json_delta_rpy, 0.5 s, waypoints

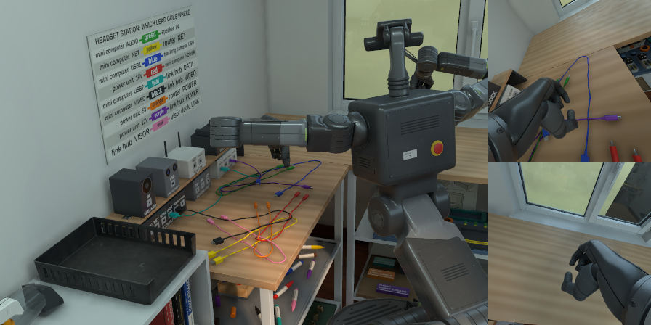R 397 -336 268, 35 21 -91, 52 -86 0, 6, tips 17 32 107, 18 62 108, 7 43 74, -10 40 66, -21 39 60. L 428 189 75, -11 -15 -98, -86 52 2, 6, tips 18 -31 106, 18 -63 108, 6 -43 74, -10 -40 66, -21 -39 60. Base. Camera -1319 1108 907, 85 -36 -38, -41 -91 -6

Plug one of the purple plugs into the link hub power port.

{"right": {"position": {"x": -0.1, "y": 0.0, "z": 0.0}, "grip": 0.07, "thumb": {"thumb_x": 0.3, "thumb_y": -0.9, "thumb_z": -0.2}, "index": {"index_x": 0.0, "index_y": -0.2, "index_z": 0.0}, "middle": {"middle_x": 0.0, "middle_y": 0.1, "middle_z": 0.2}, "ring": {"ring_x": 0.0, "ring_y": -0.1, "ring_z": 0.0}, "little": {"little_x": 0.0, "little_y": 0.2, "little_z": -0.2}}, "left": {"position": {"x": -41.0, "y": -14.1, "z": -15.6}, "rotation": {"roll": 0.3, "pitch": -1.8, "yaw": -17.0}, "thumb": {"thumb_x": -0.3, "thumb_y": 0.2, "thumb_z": 0.2}, "index": {"index_x": -0.2, "index_y": -0.6, "index_z": -0.1}, "middle": {"middle_x": -0.1, "middle_y": 0.1, "middle_z": -0.6}, "ring": {"ring_x": -0.1, "ring_y": 0.0, "ring_z": -0.1}, "little": {"little_x": 0.3, "little_y": 0.0, "little_z": 0.1}}, "base": {"forward": 0.0, "left": 0.1, "turn_left": 0.0}}
